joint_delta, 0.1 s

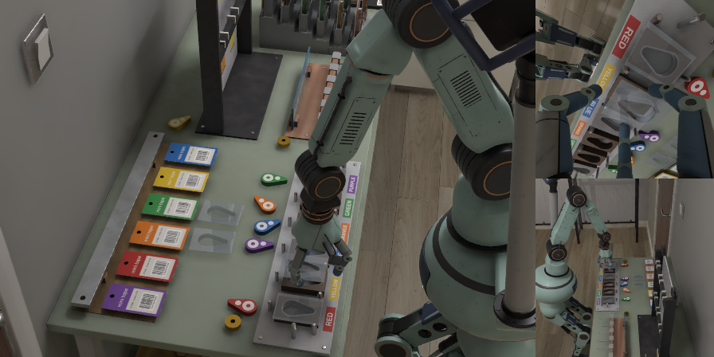R joints -22 14 138 -10 20 31, 274 123 869, 0 0 -100, 100 0 0, 75, tips 0 -45 147, 40 23 147, -40 23 147. Torso joints 255. Base. Camera 163 1198 2121, 14 -72 -68, -98 -18 0

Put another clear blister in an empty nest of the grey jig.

R501507506495490505498t500500500i499500500m501500500
